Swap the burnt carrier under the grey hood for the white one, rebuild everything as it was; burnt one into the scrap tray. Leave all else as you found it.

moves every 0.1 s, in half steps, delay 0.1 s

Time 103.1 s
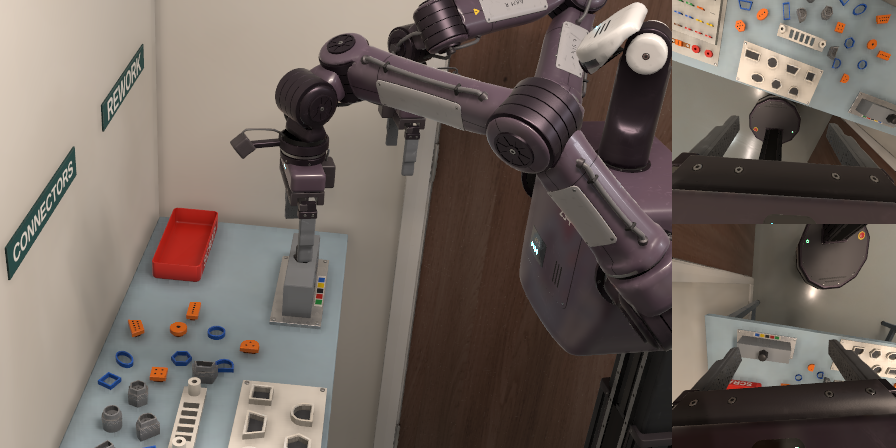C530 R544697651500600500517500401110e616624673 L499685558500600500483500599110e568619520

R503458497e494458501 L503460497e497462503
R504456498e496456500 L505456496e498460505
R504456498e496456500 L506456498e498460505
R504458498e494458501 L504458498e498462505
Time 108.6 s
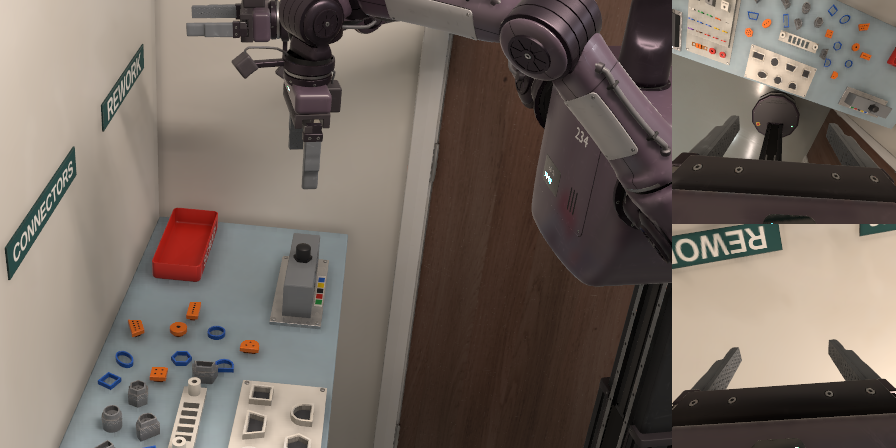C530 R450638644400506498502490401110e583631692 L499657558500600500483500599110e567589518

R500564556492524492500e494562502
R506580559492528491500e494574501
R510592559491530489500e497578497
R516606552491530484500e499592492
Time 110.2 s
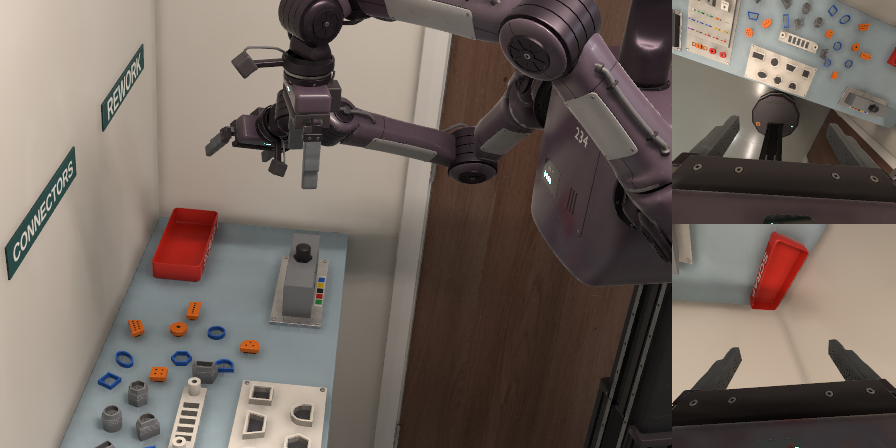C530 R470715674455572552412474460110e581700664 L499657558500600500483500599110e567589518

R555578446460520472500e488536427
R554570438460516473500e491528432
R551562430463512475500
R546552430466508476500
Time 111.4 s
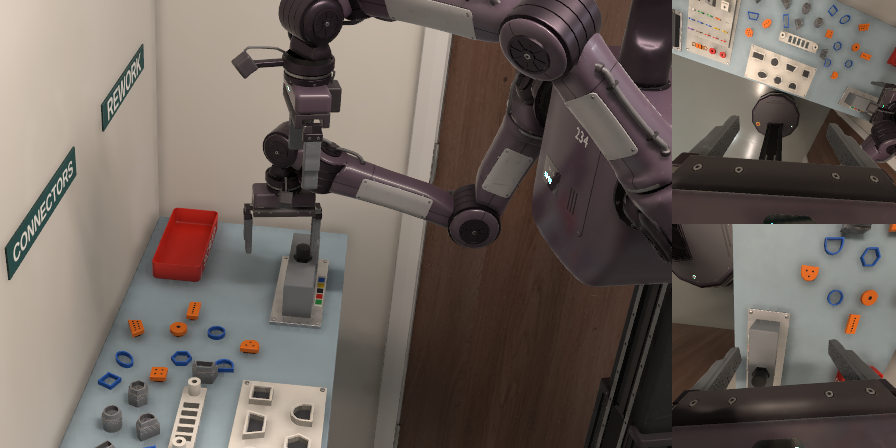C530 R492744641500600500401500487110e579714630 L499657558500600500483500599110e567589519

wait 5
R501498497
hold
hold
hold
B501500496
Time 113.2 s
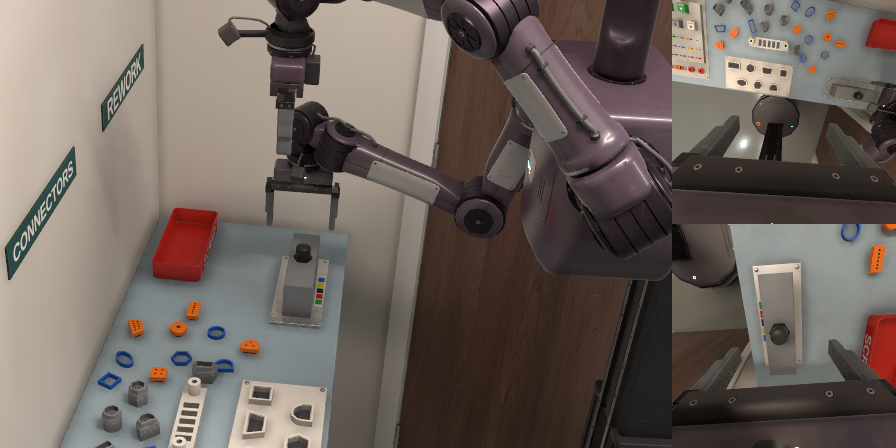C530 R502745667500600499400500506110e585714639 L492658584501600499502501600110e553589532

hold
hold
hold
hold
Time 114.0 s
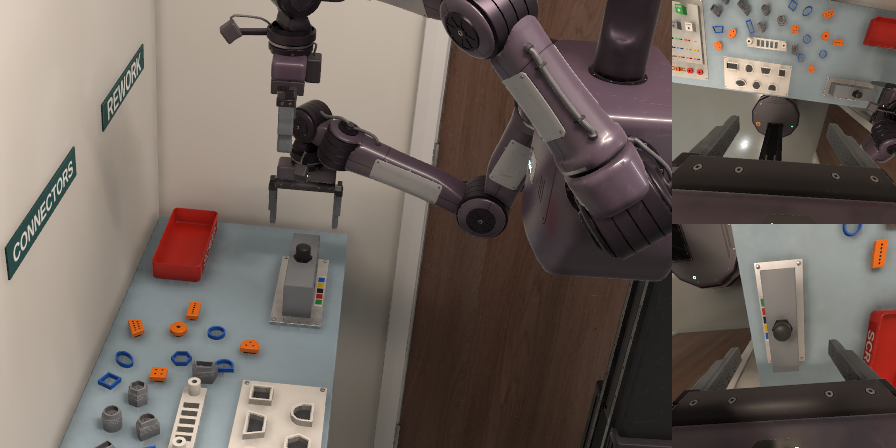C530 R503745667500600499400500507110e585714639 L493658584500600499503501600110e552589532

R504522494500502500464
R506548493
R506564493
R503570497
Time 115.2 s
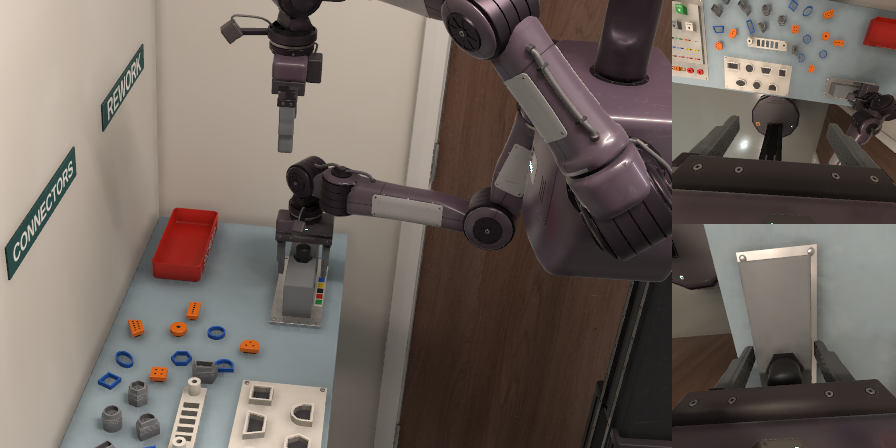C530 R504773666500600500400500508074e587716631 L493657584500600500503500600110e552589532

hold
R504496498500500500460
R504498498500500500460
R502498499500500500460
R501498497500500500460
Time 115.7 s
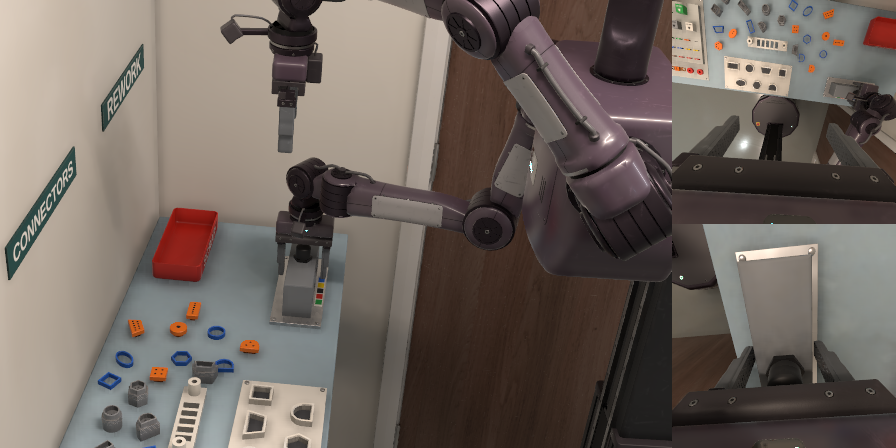C530 R504774666500600500400500508067e587716631 L493657584500600500503500600110e552589532

R504498498500500500460
R504498498500500500490
R504498498500500500490
R504498498500500500490
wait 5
R504492498 L503500472
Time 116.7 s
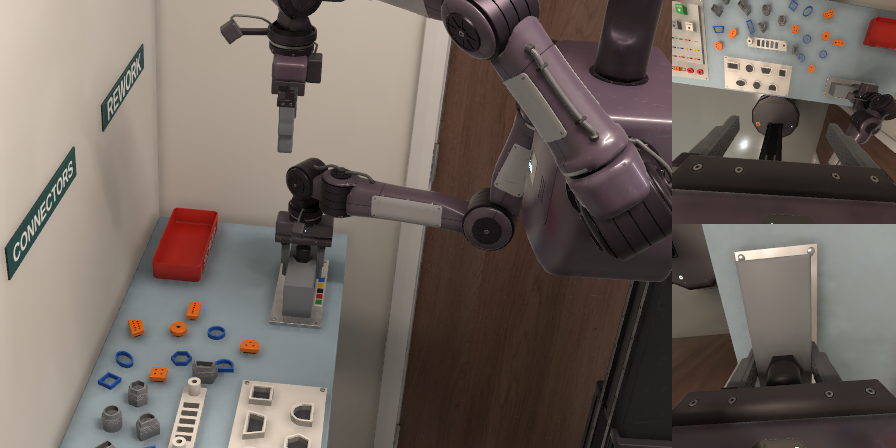C530 R503774666500600500400500508056e587716631 L493657584500600500503500600110e552589532

R504484498 L503500446
R503476497 L504498424
R503464497 L506496413
R503444497 L508496407
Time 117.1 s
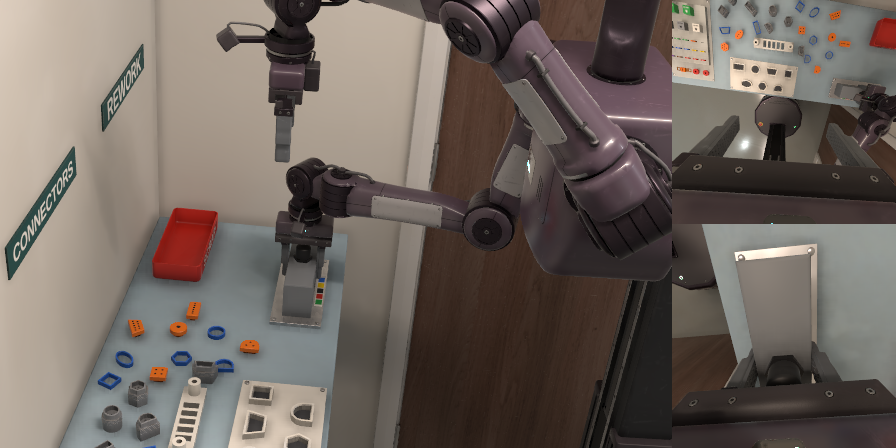C530 R503773666500600500400500508056e588716632 L492658572500600500503500600110e552586518

R506438498 L509498409e507492440
R503436501 L504502413500500500500e511494445
R497432503500504500500 L499502416e511498450
R495446513500516500500 L496502415e512500451
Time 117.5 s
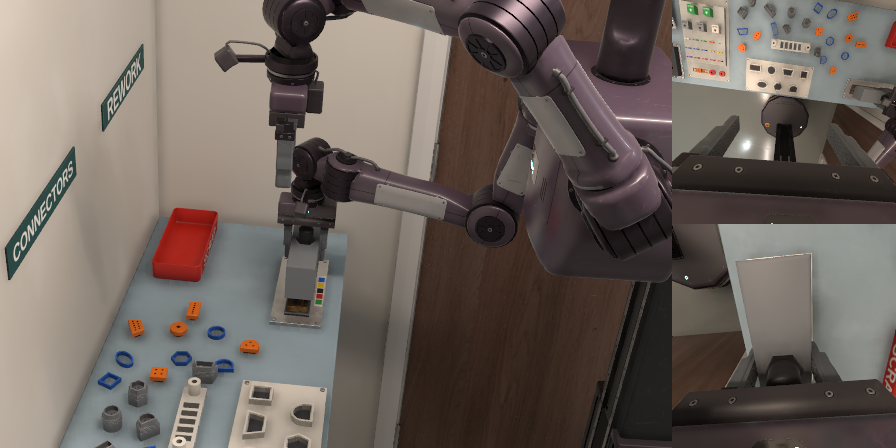C530 R504761666500600500400500508056e588715634 L493657555500600500503500600110e554584506

R497466528500532500500 L499500416e515498454
R496480545500548500500 L503498425e515498463
R494486557500560500500 L505496441
R493492564501564502500 L505498467
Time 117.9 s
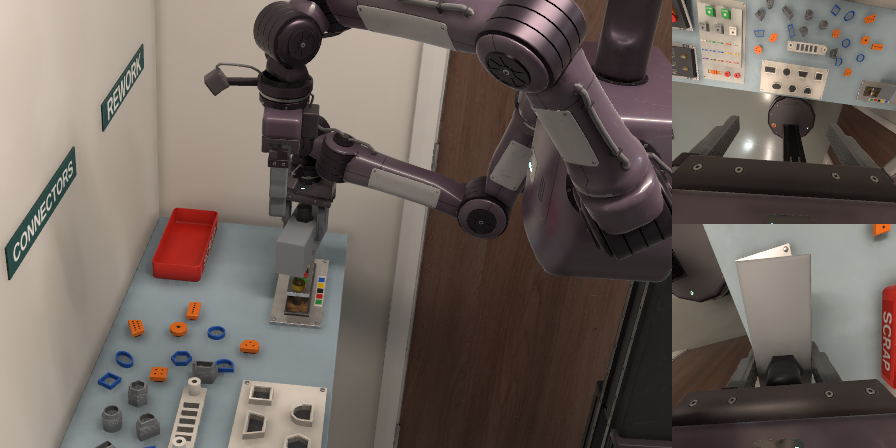C530 R502753674500600500407500536056e583713641 L492657536500600500503500600110e558584494

R492498567501566502500 L504500489
R490502567500566500500
R491506565500564500500
R493510564503564501500
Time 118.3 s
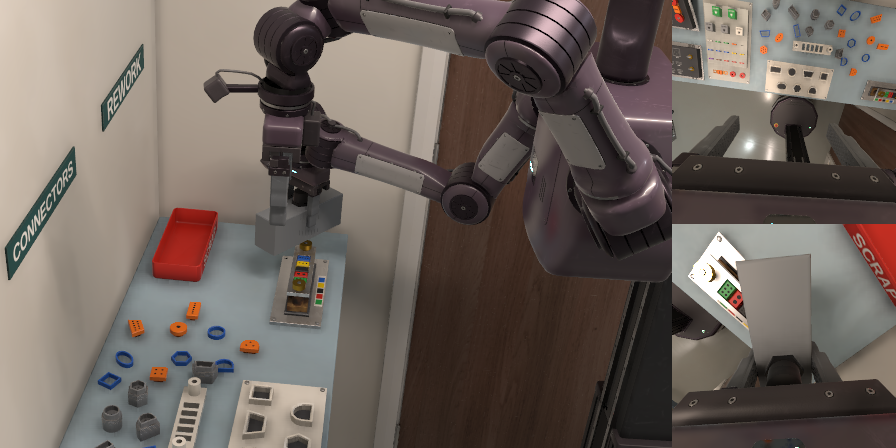C530 R500753687500600499432500573056e577710645 L492657533500600500503500600110e558584493

R494514561503566501500
R494518557500566500500
R493526551500562500500
R496534537502552499500
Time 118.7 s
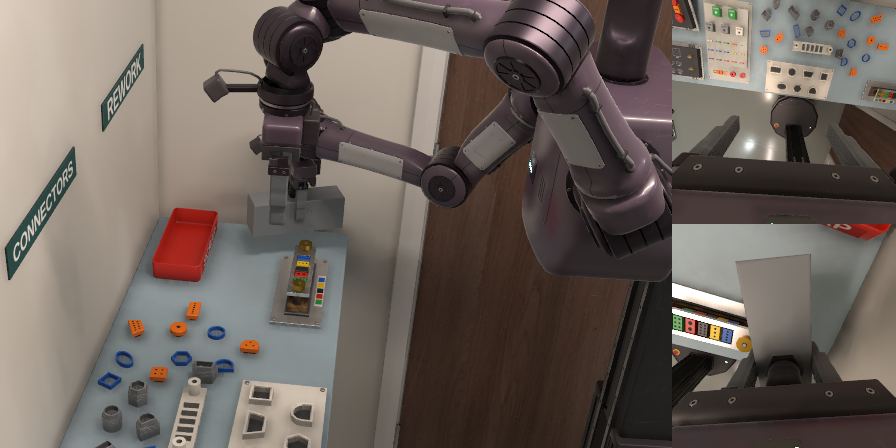C530 R498758702500600499482501598056e565702650 L492657533500600500503500600110e558584493

R499540522503538501500
R501546506501520502500
R501548497
R502542495
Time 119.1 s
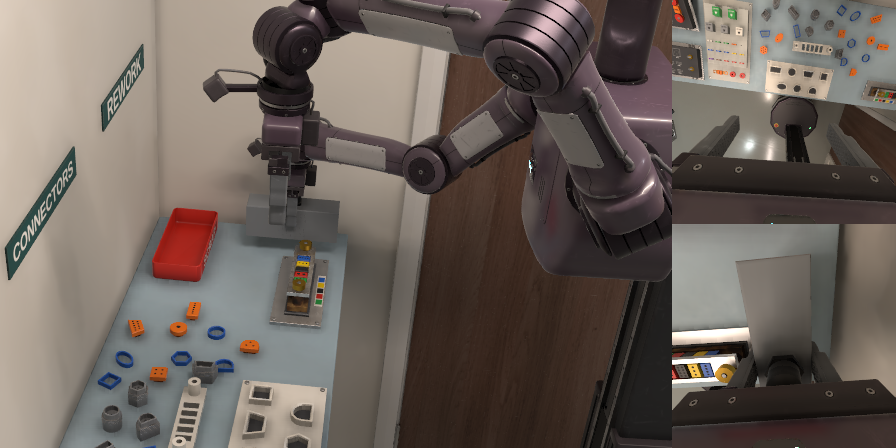C530 R497767707500600500507500600056e560699649 L492658533500600500503500600110e558584493

R503530497
R504518498
R502510499
hold
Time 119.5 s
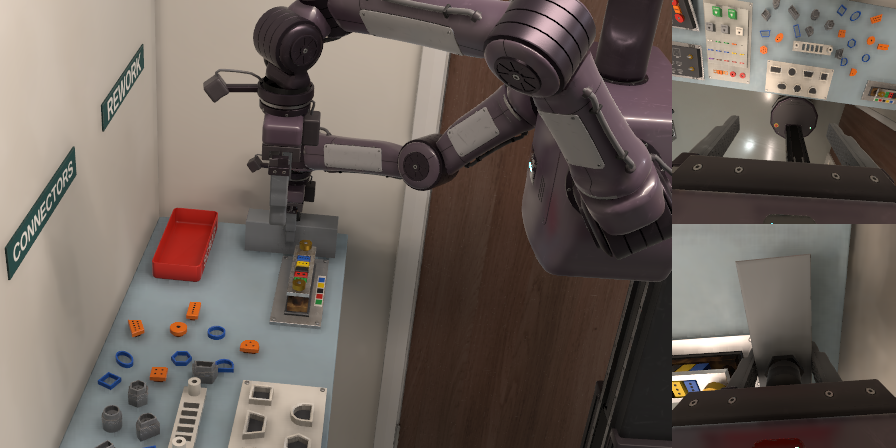C530 R497775707500600500507500600056e558697649 L492657533500600500503500600110e558584493

hold
R505496496
hold
hold
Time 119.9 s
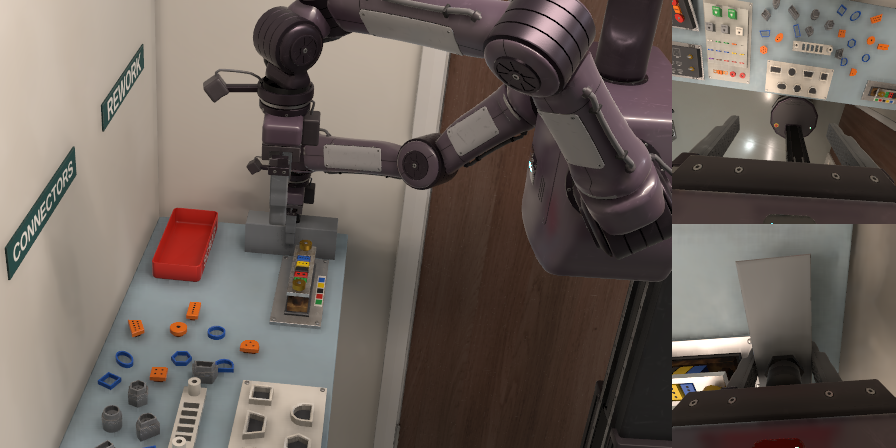C530 R497776707500600500506500600056e558697649 L492658533500600500503500600110e558584493

hold
L505498496
R504494498 L506498493
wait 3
R503498497502500499516
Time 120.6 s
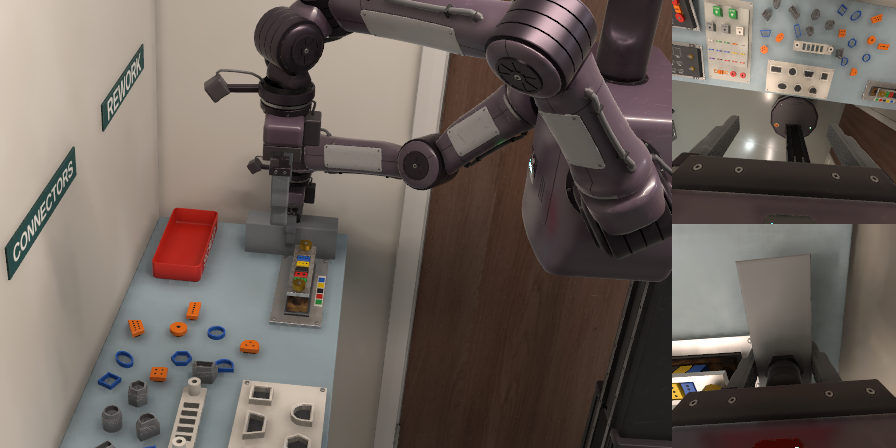C530 R497775707500600500507500600056e558697649 L492657533500600500503500600110e559584492

hold
R503496497500500500500
hold
R504496498
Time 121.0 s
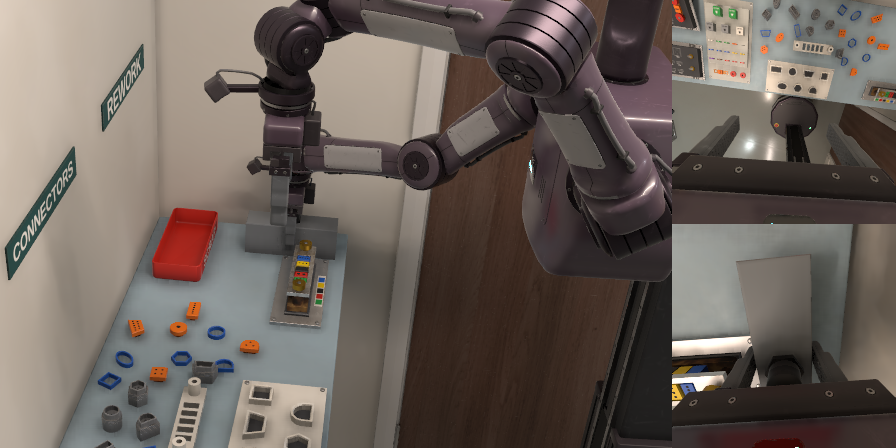C530 R497776707500600500507500600071e558697649 L492657533500600500503500600110e559584492

hold
hold
hold
R503480497
R503464497e507506501
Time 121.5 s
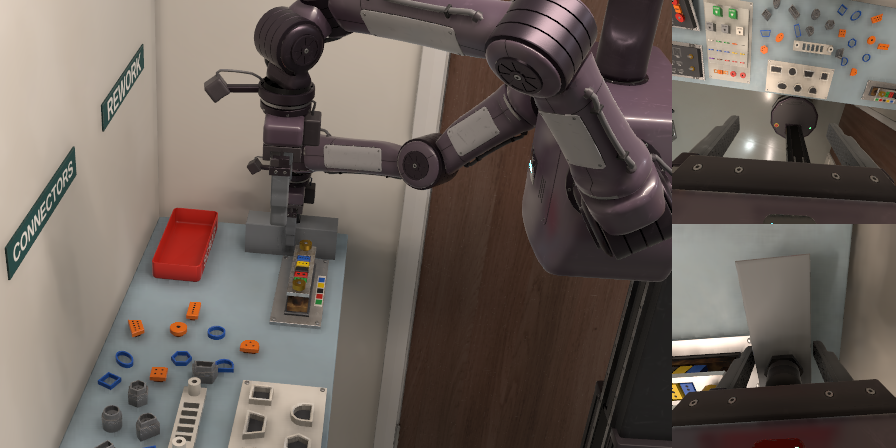C530 R497775707500600500507500600072e558697649 L492657533500600500503500600110e559584492

R503450497
R504442498
R504432498
R505430496500502500466
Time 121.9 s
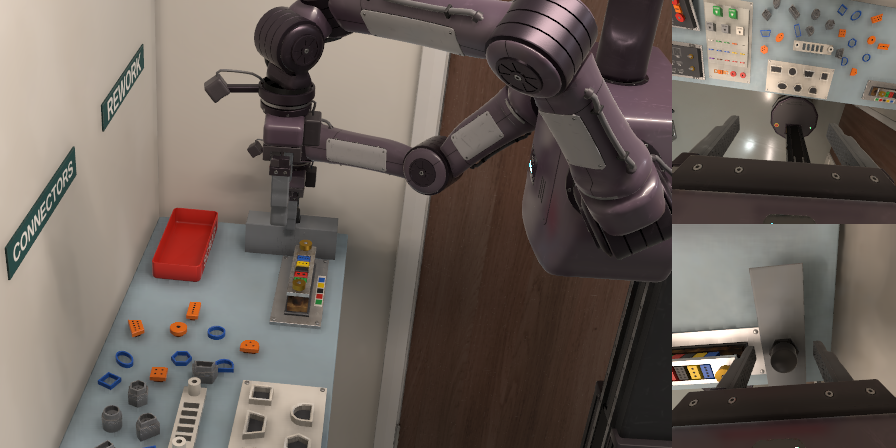C530 R497762707500600500507500600072e562700650 L492657533500600500503500600110e559584492

R509450481500512500500
R515476463500522500500
R521496443500526500500
R526508430497526499500
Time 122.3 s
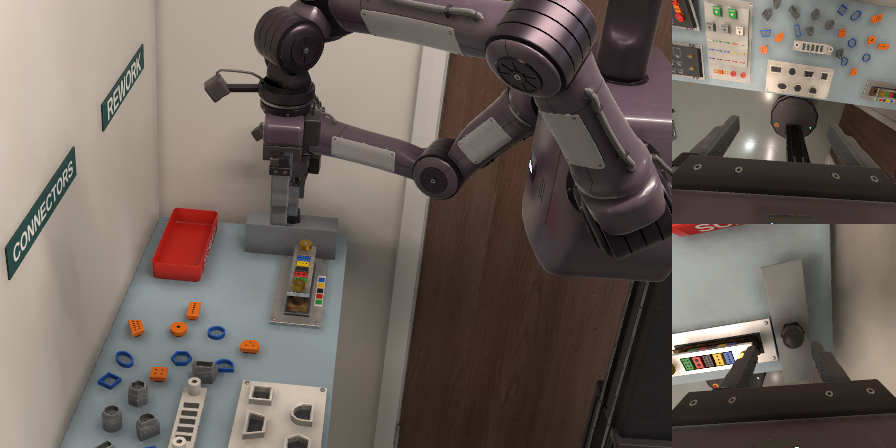C530 R499755702499600501518499598060e566702651 L492657533500600500503500600110e559584493

R528518427497526499500
R525524432500526500500
R520530450500526500500
R513532468500524500500e502510469
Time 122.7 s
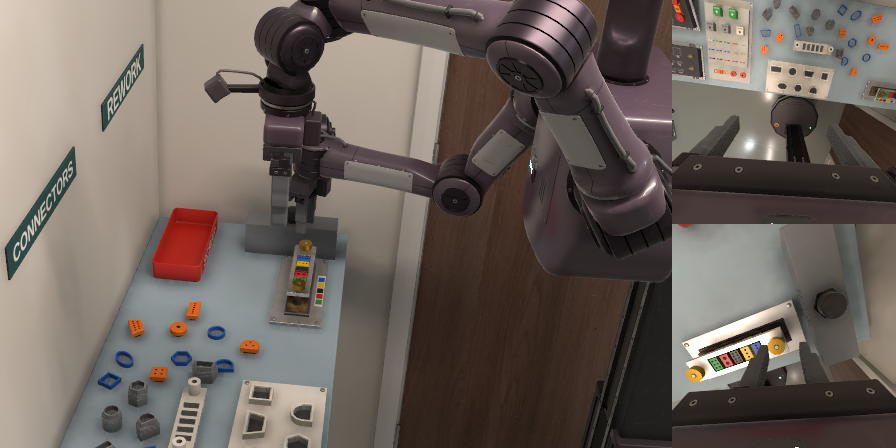C530 R504760687500600500537500593038e574708647 L492657533500600500503500600110e559584493

R506518484499514498500e498504479
Re495500493
hold
hold
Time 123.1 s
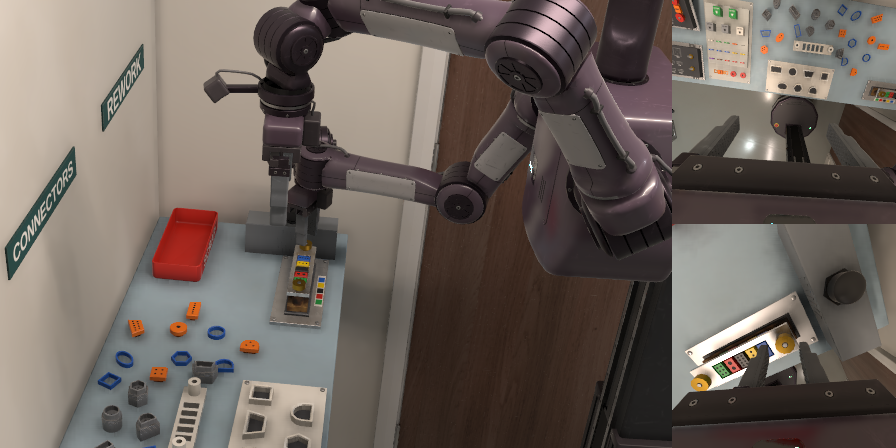C530 R505764684500600500545500589038e575709643 L492657533500600500503500600110e559584493

hold
hold
R501514502
R501528502501502502500
R501526497
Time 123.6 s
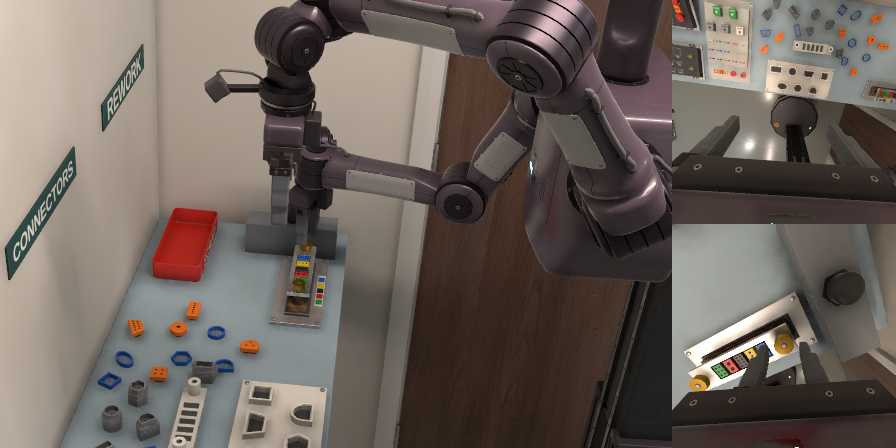C530 R505765685500600500545500589038e574709642 L492657533500600500503500600110e559584493

R501516497
hold
R504500498
hold
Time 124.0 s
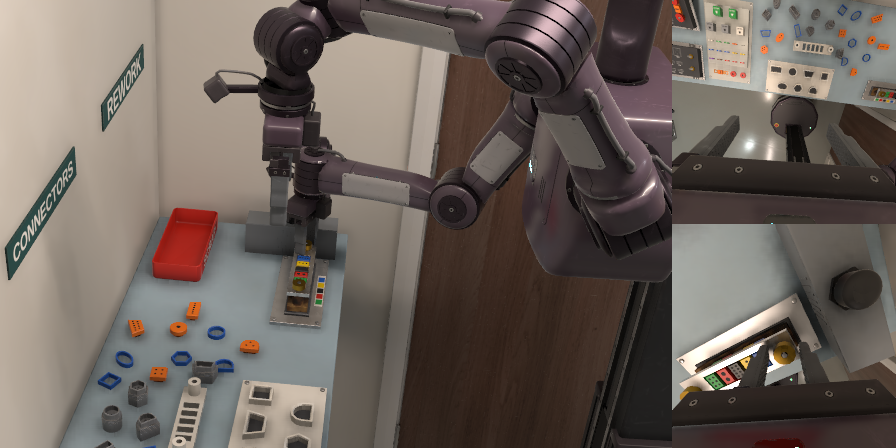C530 R505770684500600500546500589038e572709638 L492657533500600500503500600110e559584493

R504498498500498500462
hold
R502498499
hold
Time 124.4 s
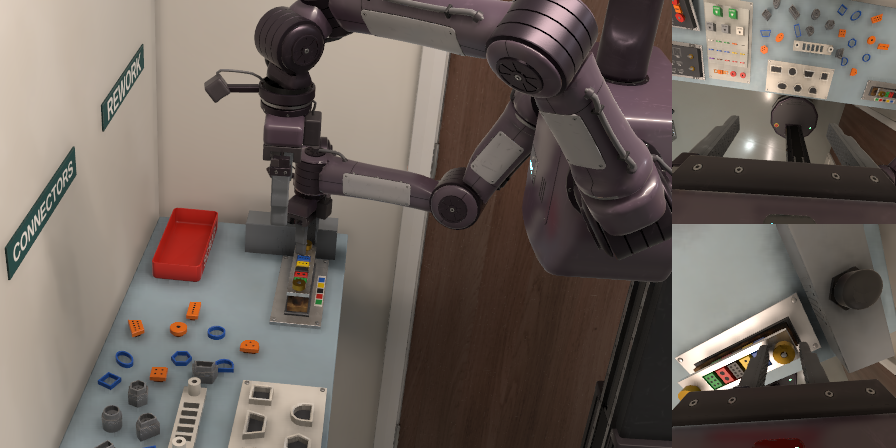C530 R505770685500600500545500589038e573710638 L492657533500600500503500600110e559584493

hold
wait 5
R500498500
hold
hold
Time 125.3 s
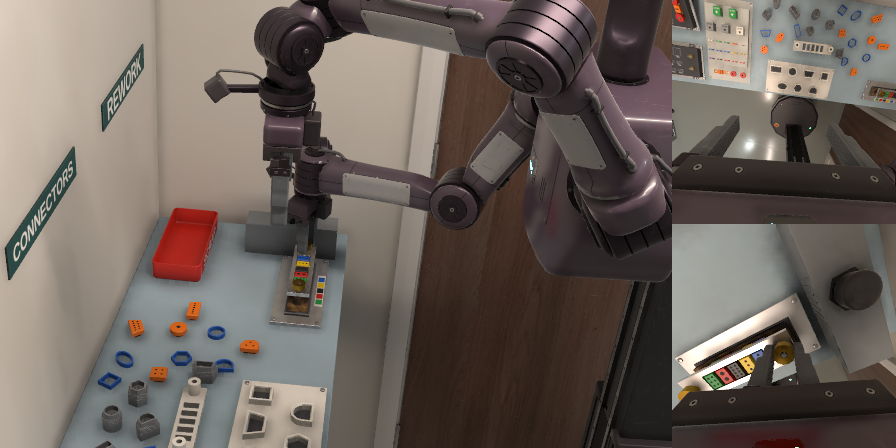C530 R505770685500600500545500589024e572709638 L492657533500600500503500600110e559584493

hold
R500498500500456500500
R500498500500410500500
R500498500500394500500
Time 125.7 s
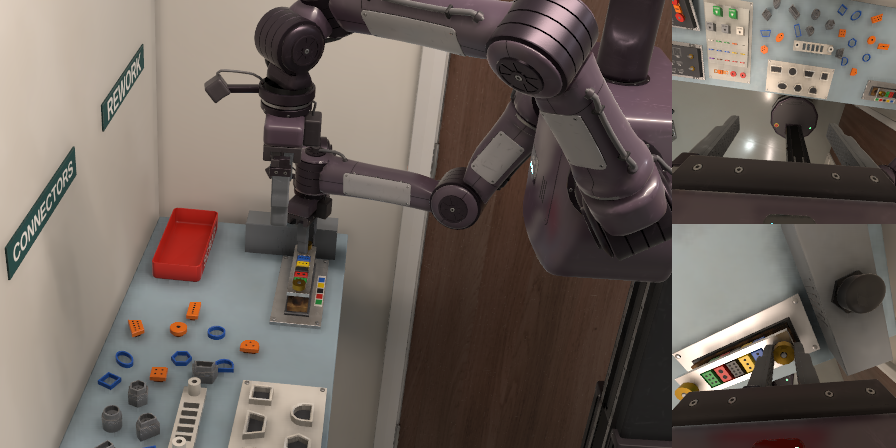C530 R505770685500600500533500594024e573710638 L492657533500600500503500600110e559584493

R500498500500394500500
R500498500500394500500
R500498500501394502500
R500498500501394502500
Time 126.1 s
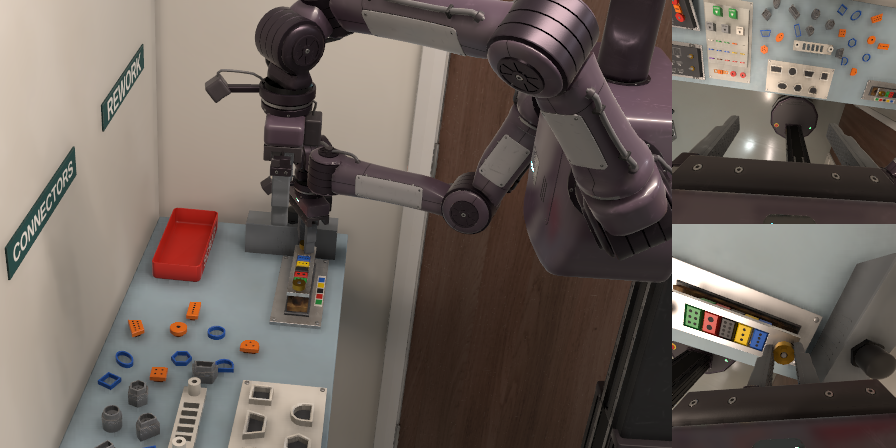C530 R505770685500600500454500589024e578712638 L492657533500600500503500600110e558584493

R502498499501394502500
R502498499501394502500
R502498499501394502500
R502498499501394502500 L504498498
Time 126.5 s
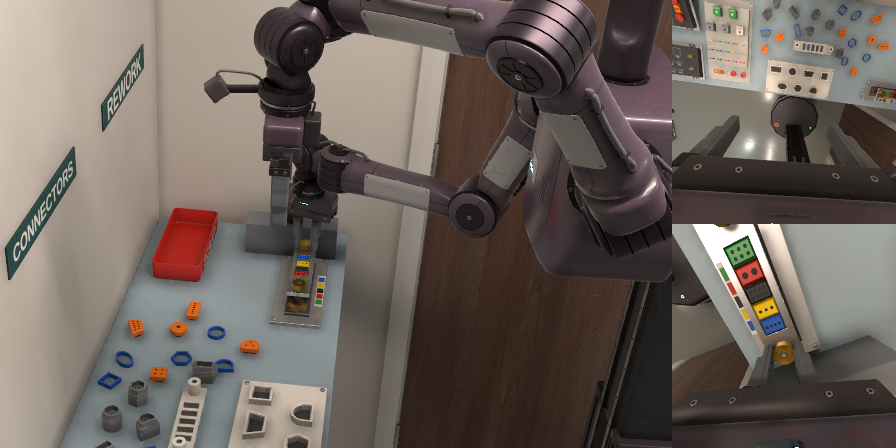C530 R505770685500600500404500527024e582713638 L492657533500600500503500600110e558584493

R502498499501394502500
R502498499500394500500
R502498499500394500500
R502498499500396500500
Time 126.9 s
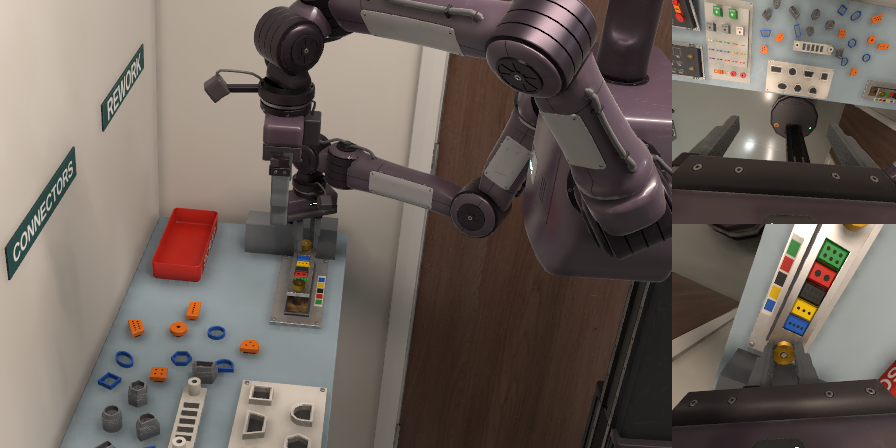C530 R505770685500600500415500448024e583713638 L492657533500600500503500600110e559584493

R502498499500394500500
R502498499500394500500
R502498499500394500500
R502498499500394500500
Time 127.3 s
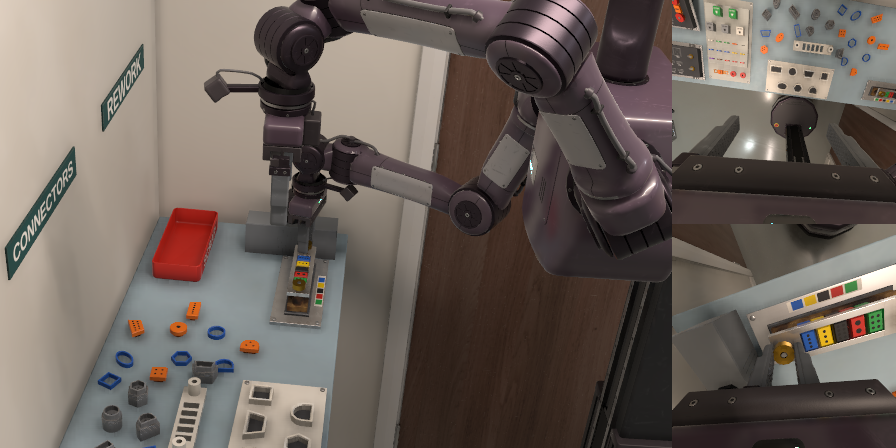C530 R505769685500600500479500402024e582713639 L492657533500600500503500600110e559584493

R503498501500396500500
R503498501500396500500
R503498501500394500500e480486530
R503498501500394500500
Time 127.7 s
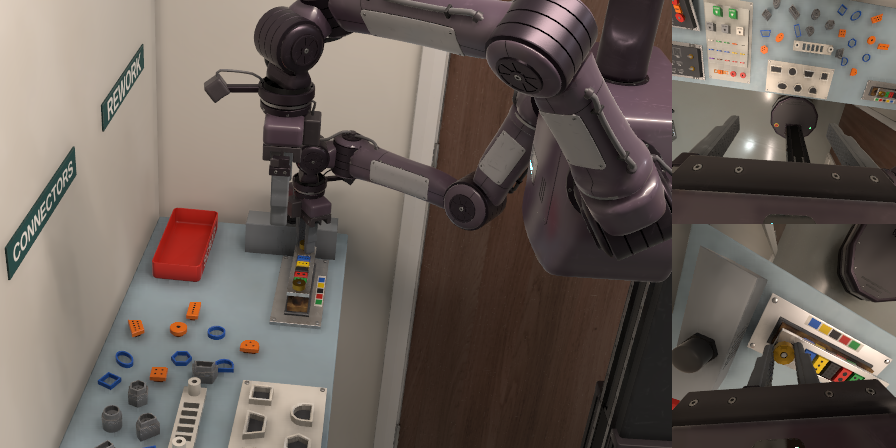C530 R505769685500600500557500418024e580712642 L492657533500600500503500600110e559584493

R503498501500394500500
R503498501500394500500
R503498501500394500500e492490521
R503498501500394500500e498498505
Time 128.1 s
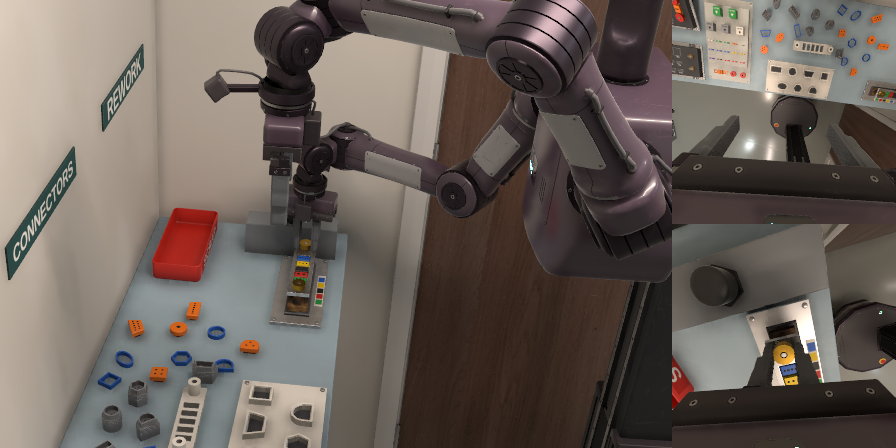C530 R505769685500600500599500485024e577709648 L492657533500600500503500600110e559584493

R503498501500394500500e498498505
R503498501500394500500e497496508
R501498502500394500500e498496505
R501498502500394500500e499498503
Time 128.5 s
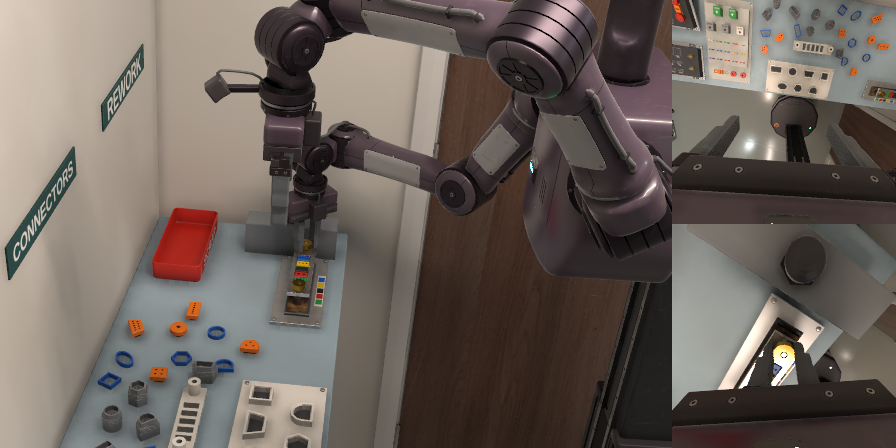C530 R505769685500600500578500562024e577708649 L492657533500600500503500600110e559584493

R501498502500402500512e496498506
R500498500500440500500
R500498500500480500500
hold
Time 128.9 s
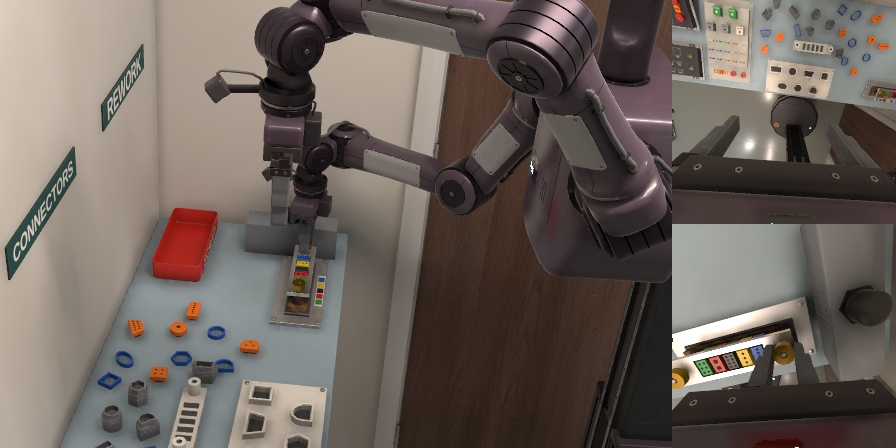C530 R505769685500600500523500597024e576708649 L492657533500600500503500600110e559584493

hold
hold
R503496497501508502500
R503496497501546502500
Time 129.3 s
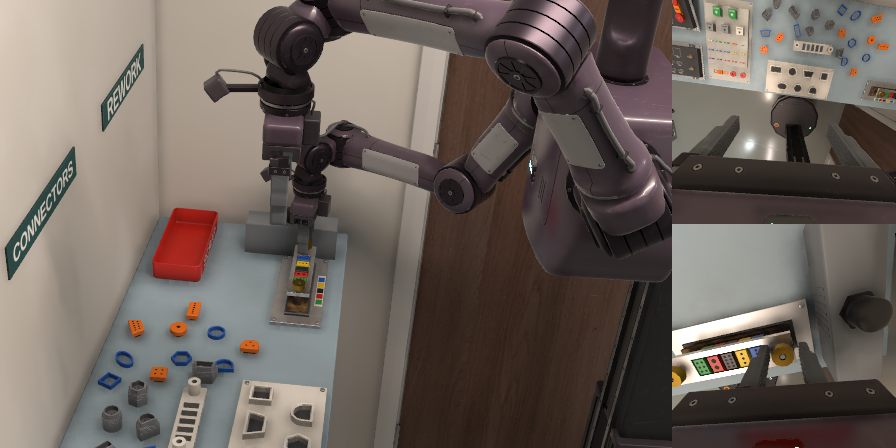C530 R505770685500600500522500598036e576708649 L492657533500600500503500600110e559584493

R503498497500588500500
R503496497500604500500
R503496497500608500500
R504498498500608500500
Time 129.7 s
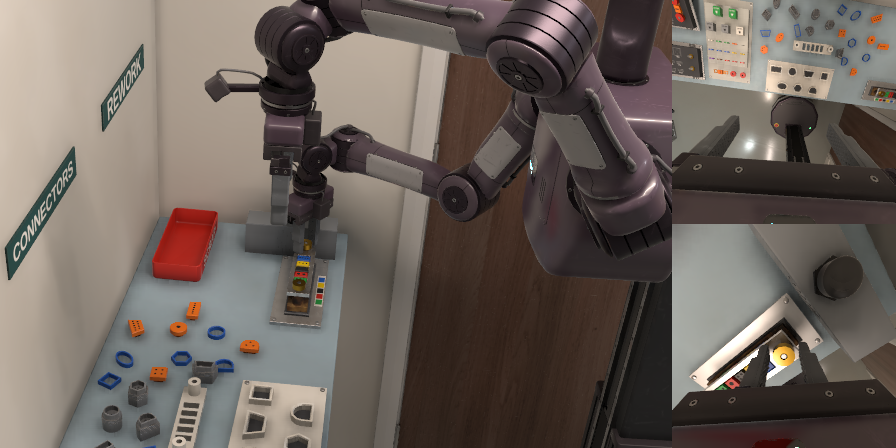C530 R505769685500600500570500571036e578710645 L492657533500600500503500600110e559584493

R502498499500606500500
R501498497500606500500
R504498498502608499500
R504498498502608499500
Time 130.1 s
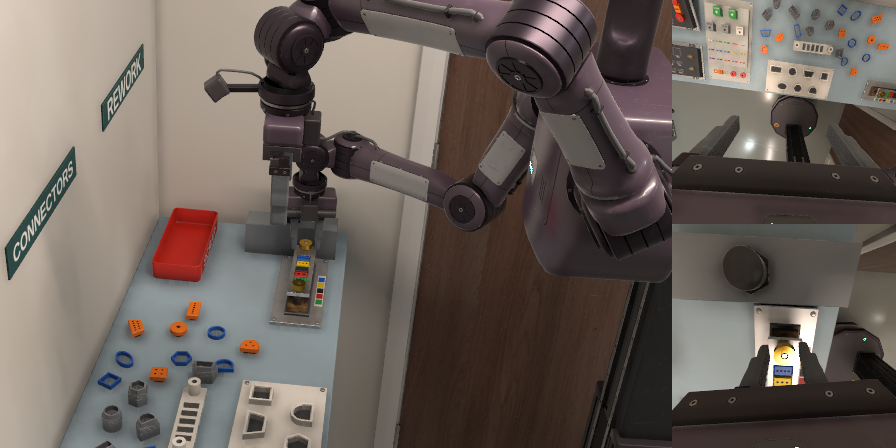C530 R505769685500600499599500486036e581713640 L492657533500600500503500600110e559584493

R501498497500608500500
R502498499500608500500
R502498499500606500500
R502498499500606500500
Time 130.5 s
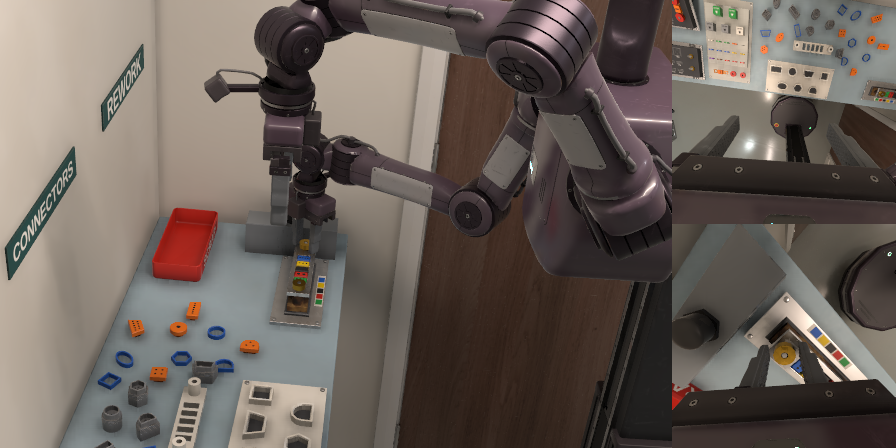C530 R505769685500600500564500423036e582713638 L492657533500600500503500600110e559584493

R501496497500608500500
R501496497502608499500
R504498498502608499500
R504498498500608500500
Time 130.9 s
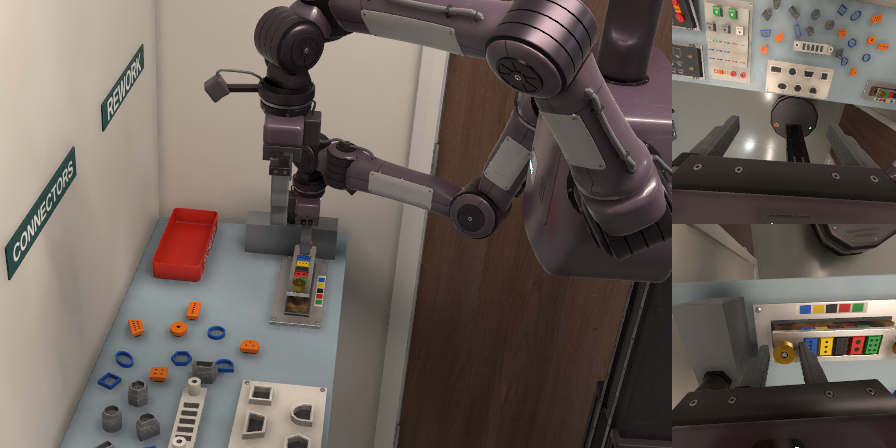C530 R505769685500600500487500401036e583714638 L492657533500600500503500600110e559584493

R502498499500608500500
R502498499500606500500
R502498499500606500500
R502498499500608500500e469488504
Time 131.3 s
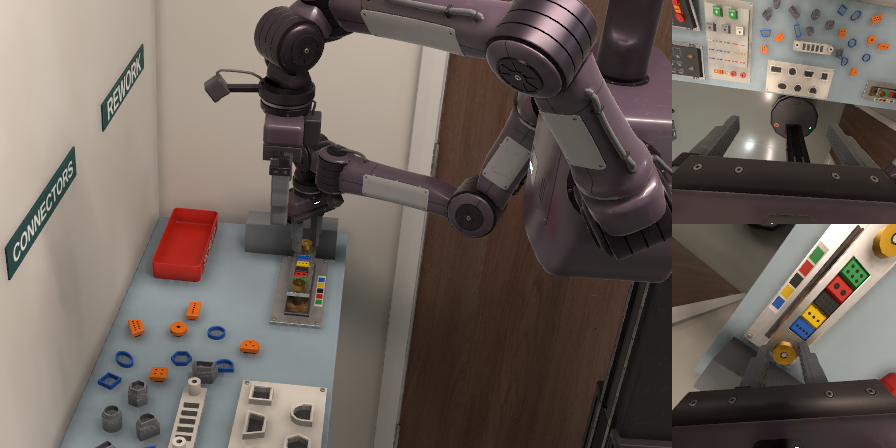C530 R505769685500600500418500443036e581713638 L492657533500600500503500600110e559584493

R502498499500608500500
R502498499500606500500
R504498498500606500500
R503496497500608500500
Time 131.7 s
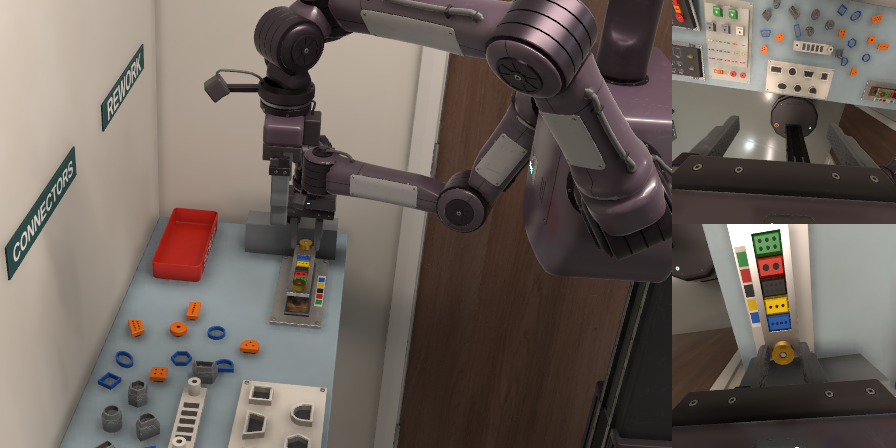C530 R505769685500600500402500522036e575711638 L492657533500600500503500600110e559584493

R503496497500608500500e469486498
R502498499500606500500e481490497
R504498498500608500500e494496501
R504498498500608500500e494496501
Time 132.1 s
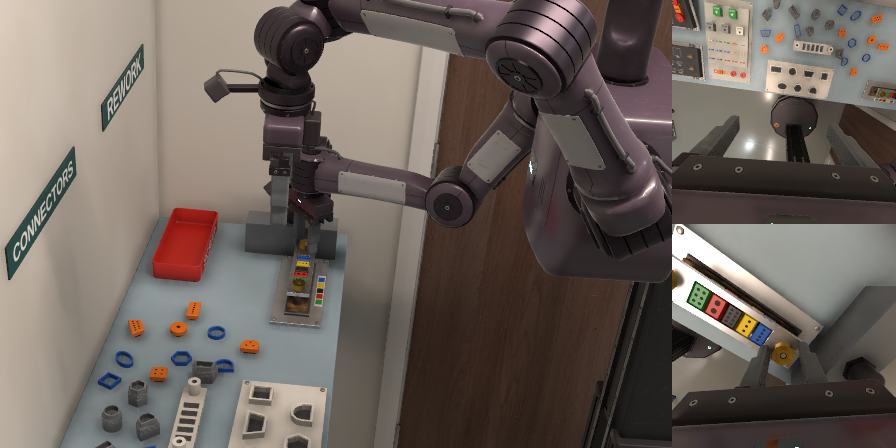C530 R505769685499600500450500587036e570709638 L492657533500600500503500600110e559584493

R504498498500608500500e491496499
R502496499500608500500e493494499
R502498499500608500500e496496500
R502498499500608500500e496496500
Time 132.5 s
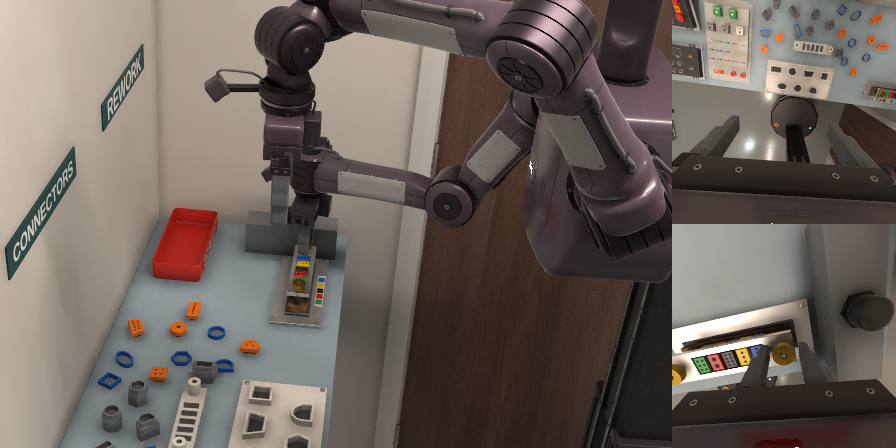C530 R505769685500600500531500595036e570708638 L492657533500600500503500600110e559584493

R503498497500600500500e493496499
R504496498500562500500
R504498498500522500500
R502498499
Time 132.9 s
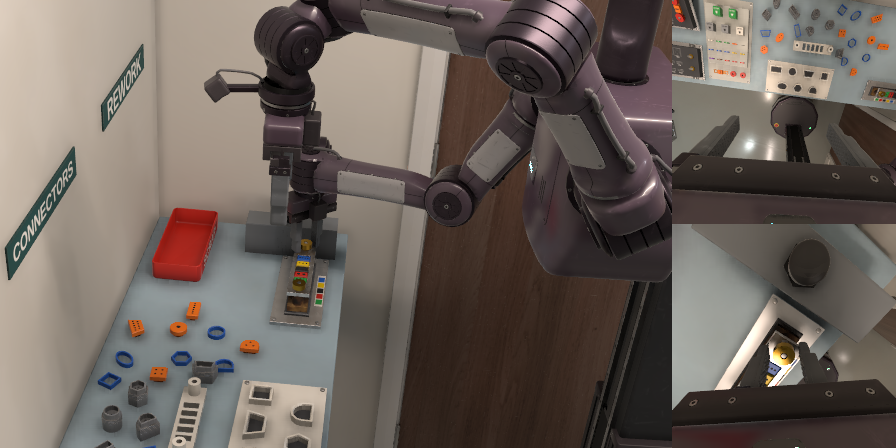C530 R505769685500600500584500554036e570708638 L492657533500600500503500600110e559584493

R501498497500498500464
hold
hold
R504496498
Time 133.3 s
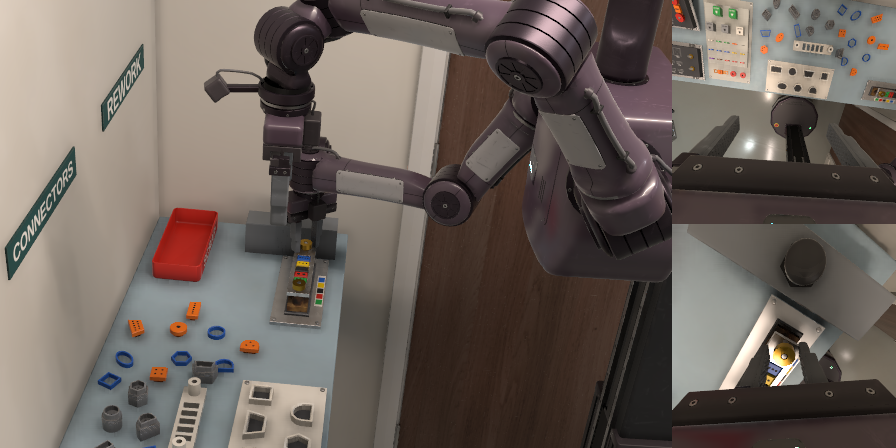C530 R505769685500600500584500554036e569708638 L492657533500600500503500600110e559584493

hold
hold
hold
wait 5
R504494498500456500500
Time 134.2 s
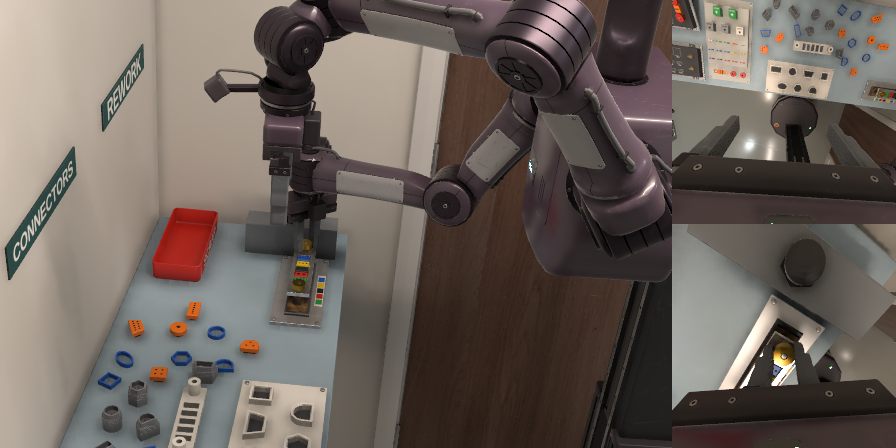C530 R505769685500600500584500554024e570708638 L492657533500600500503500600110e559584493

R504494498500410500500
R504494498500394500500
R504494498500392500500
R504494498500390500500
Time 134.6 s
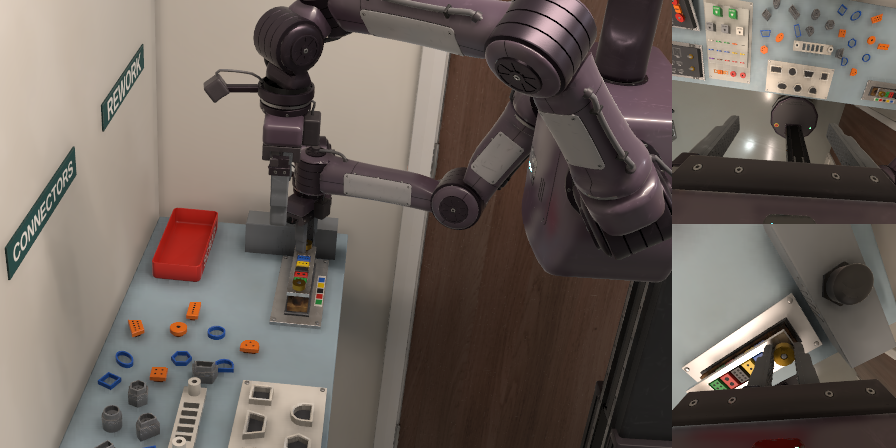C530 R505769685500600500536500593024e576711638 L492657533500600500503500600110e559584493

R504494498501392502500
R504494498500392500500
R504494498500392500500
R504494500500390500500
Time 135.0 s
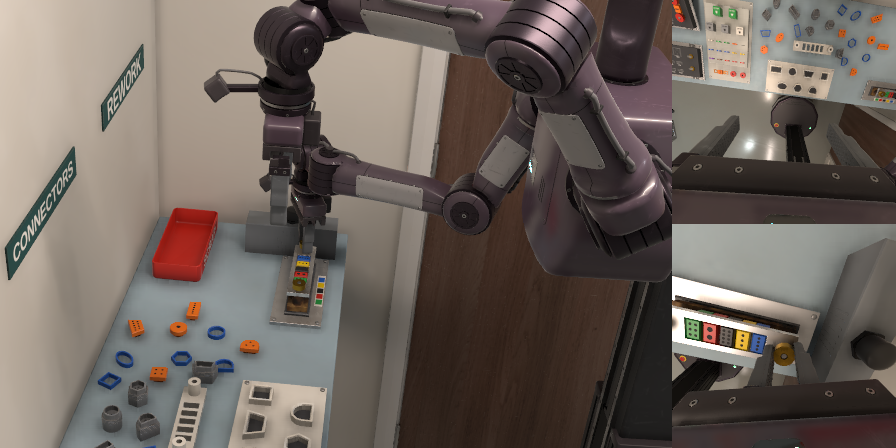C530 R505769685500600500465500594024e579712638 L492657533500600500503500600110e559584493

R504494500500392500500
R504494500500392500500
R504494500500392500500
R503494501500392500500
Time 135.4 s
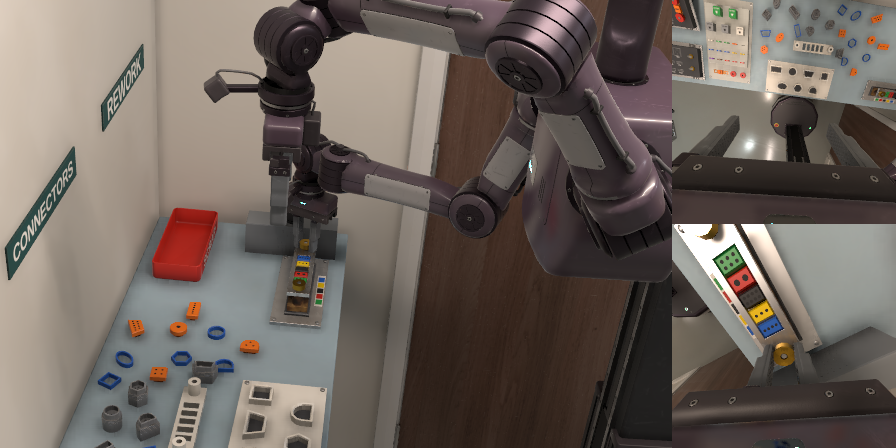C530 R505769684500600500408500538024e582713637 L492657533500600500503500600110e559584493

R503494501500392500500
R503494501500390500500
R503494501500392500500
R503494501500392500500
